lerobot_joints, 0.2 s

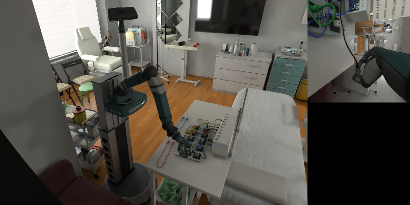R joints 7 49 113 -35 -55, 647 -92 979, 37 -54 -75, 83 56 1, 2, tips 17 34 106, 18 57 108, 7 45 63. Torso joints 796. Base. Camera 1026 -962 1915, -51 71 -49, 82 57 -3
{"j1.pos": 7.1, "j2.pos": 49.4, "j3.pos": 112.7, "j4.pos": -35.4, "j5.pos": -55.1, "grip.pos": 2, "thumb_x.pos": 17.3, "thumb_y.pos": 34.0, "thumb_z.pos": 106.4, "index_x.pos": 18.5, "index_y.pos": 57.2, "index_z.pos": 107.5, "middle_x.pos": 6.6, "middle_y.pos": 45.1, "middle_z.pos": 63.5, "t1.pos": 795.5, "forward.pos": 0.0, "left.pos": 0.0, "turn_left.pos": 0.0}

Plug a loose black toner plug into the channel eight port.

{"j1.pos": 4.7, "j2.pos": 43.7, "j3.pos": 112.5, "j4.pos": -29.4, "j5.pos": -55.1, "grip.pos": 0, "thumb_x.pos": 17.8, "thumb_y.pos": 40.4, "thumb_z.pos": 103.2, "index_x.pos": 19.4, "index_y.pos": 51.4, "index_z.pos": 104.6, "middle_x.pos": 6.6, "middle_y.pos": 45.0, "middle_z.pos": 62.6, "t1.pos": 795.5, "forward.pos": 0.0, "left.pos": 0.0, "turn_left.pos": 0.0}
